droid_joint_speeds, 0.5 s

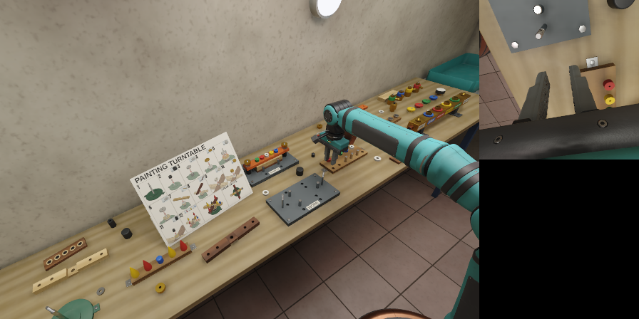R joints -41 7 90 0 83 80, 560 442 131, 0 1 -100, 63 78 0, 26. Base. Camera -304 449 840, 70 33 -64, 35 -93 -11

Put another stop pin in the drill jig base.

[0.28, 0.18, -0.20, 0.00, 0.01, -0.28, 0.77, 0.000, 0.000, 0.000]
